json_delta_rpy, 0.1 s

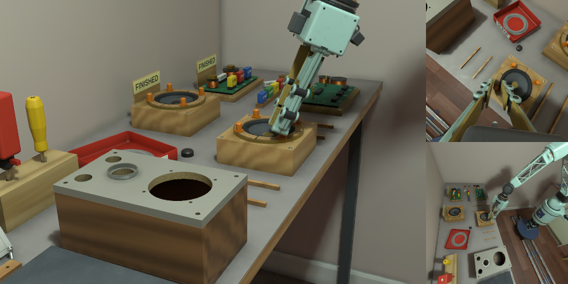R 943 45 957, 32 20 -93, 51 -86 -1, 26. Camera 614 1003 1316, 42 -83 -38, -90 -45 -2

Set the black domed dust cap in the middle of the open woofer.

{"arm": {"position": {"x": 14.6, "y": 1.8, "z": 4.9}, "rotation": {"roll": -0.7, "pitch": 0.6, "yaw": 2.5}, "grip": 0.23}}
